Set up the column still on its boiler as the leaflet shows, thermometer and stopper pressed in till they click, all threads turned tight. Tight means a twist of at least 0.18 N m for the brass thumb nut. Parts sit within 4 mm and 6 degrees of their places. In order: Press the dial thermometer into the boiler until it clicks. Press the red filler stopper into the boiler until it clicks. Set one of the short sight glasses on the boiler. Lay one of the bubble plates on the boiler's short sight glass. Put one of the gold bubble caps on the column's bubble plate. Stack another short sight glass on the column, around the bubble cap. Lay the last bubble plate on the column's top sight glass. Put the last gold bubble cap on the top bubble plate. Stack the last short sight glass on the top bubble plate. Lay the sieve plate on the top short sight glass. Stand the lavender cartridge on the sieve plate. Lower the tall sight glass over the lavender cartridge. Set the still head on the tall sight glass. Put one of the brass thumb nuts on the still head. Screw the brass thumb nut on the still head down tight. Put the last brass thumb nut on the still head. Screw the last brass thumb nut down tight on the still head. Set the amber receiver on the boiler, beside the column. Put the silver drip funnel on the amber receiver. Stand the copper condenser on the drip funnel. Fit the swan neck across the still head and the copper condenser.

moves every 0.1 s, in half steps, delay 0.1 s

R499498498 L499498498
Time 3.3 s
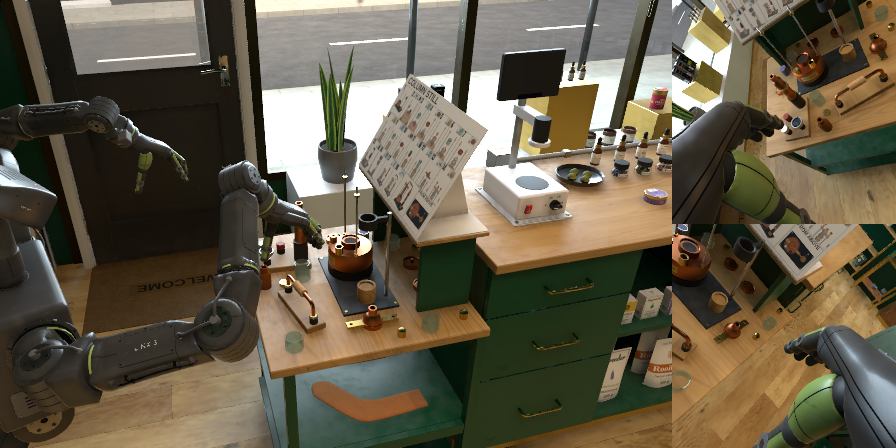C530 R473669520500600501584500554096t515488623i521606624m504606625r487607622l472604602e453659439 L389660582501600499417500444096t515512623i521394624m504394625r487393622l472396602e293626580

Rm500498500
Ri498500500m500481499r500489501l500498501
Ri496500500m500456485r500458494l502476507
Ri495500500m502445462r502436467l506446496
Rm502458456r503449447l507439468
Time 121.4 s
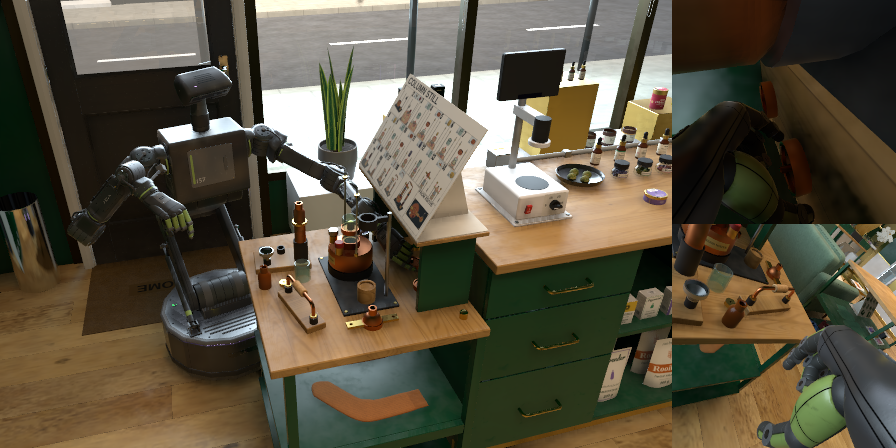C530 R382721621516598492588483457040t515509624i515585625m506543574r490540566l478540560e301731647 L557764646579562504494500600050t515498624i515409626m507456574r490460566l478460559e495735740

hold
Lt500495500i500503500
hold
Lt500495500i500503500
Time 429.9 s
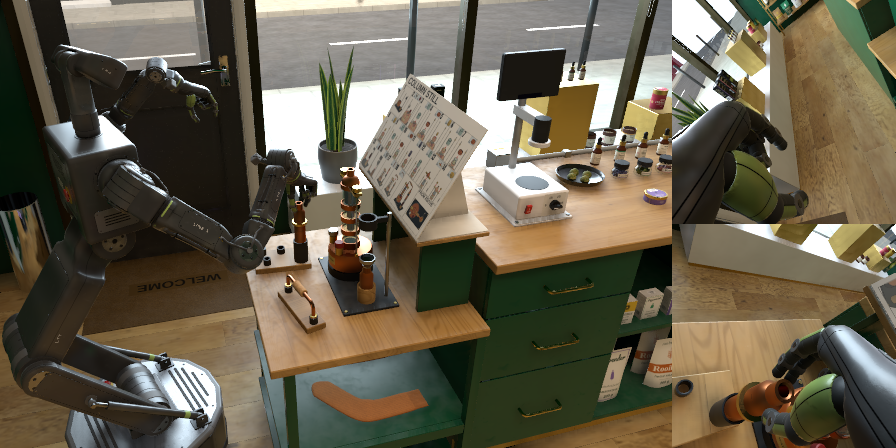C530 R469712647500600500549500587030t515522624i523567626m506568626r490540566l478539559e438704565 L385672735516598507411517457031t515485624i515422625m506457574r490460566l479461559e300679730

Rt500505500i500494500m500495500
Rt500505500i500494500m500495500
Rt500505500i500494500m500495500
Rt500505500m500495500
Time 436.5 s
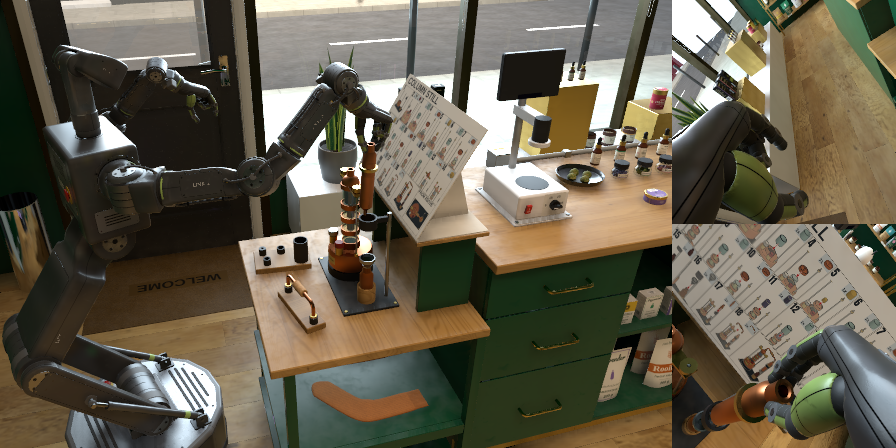C530 R520644599500600501581500559015t515529625i525559626m507559625r490543556l478542551e452647561 L385672734515599508411517457031t515485624i515422625m506457574r490460566l479461559e300679730

R494496499498500497500
R491498501498500494500
R493500500
R494502499499500498500
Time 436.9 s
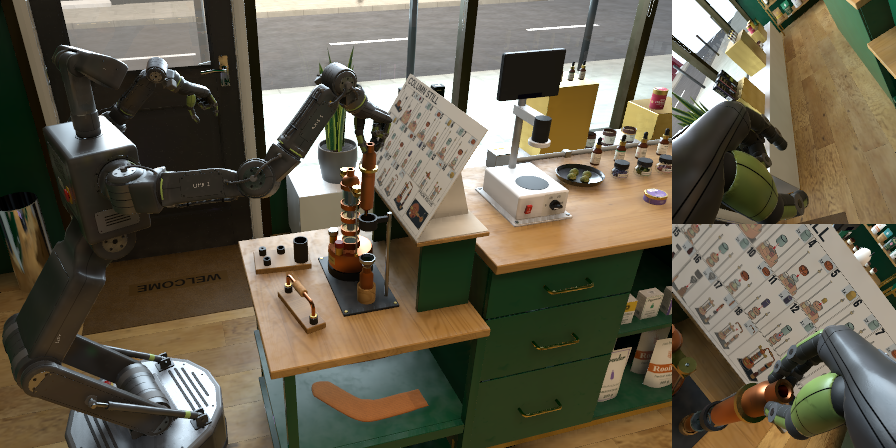C530 R520644599503600500581498559015t515529625i525559626m507559625r490543556l478542551e452649560 L385672734515599508411517457031t515485624i515422625m506457574r490460566l479461559e300679730

R496514498
R496528498
R497540499
R497548499
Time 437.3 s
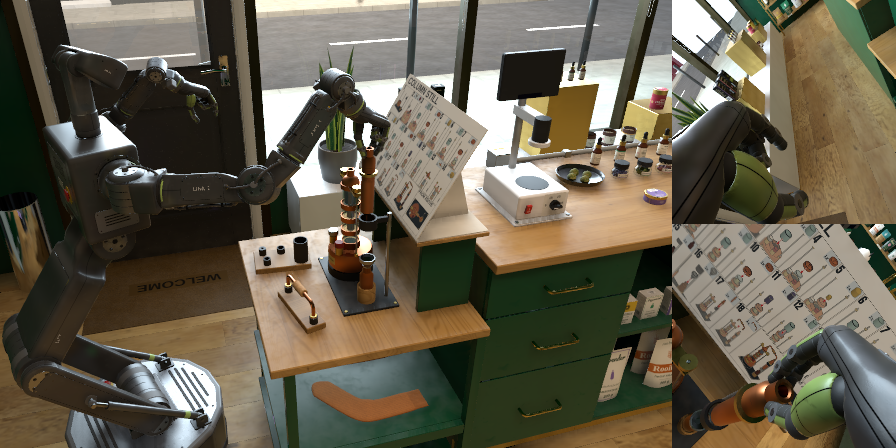C530 R520649599503600499581498559015t515529625i525559626m507559625r490543556l478542551e453654558 L385672735516599508411517457031t515485624i515422625m506457574r490460566l479461559e300679730

R496552498
R496552498
R497550499
R497550499
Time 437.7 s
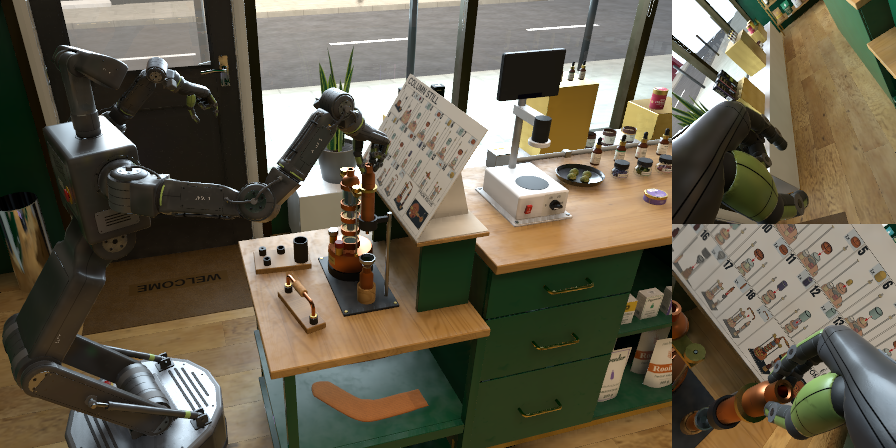C530 R520661599503600499581498559015t516529625i525559626m507559625r490543556l478542551e452664554 L385672734515599508411517457031t515485624i515422625m506457574r490460566l479461559e300679730

R497552499
R496550498
R496546498
R497538499
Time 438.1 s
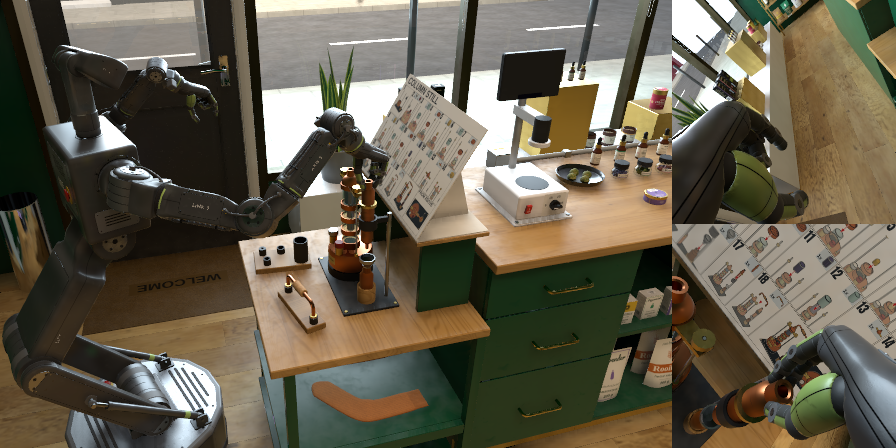C530 R520673599503600499581498559015t516529625i525559626m507559625r490543556l478542551e450672550 L385672734515599508411517457031t515485624i515422625m506457574r490460566l479461559e300679730

R497520499
hold
hold
hold
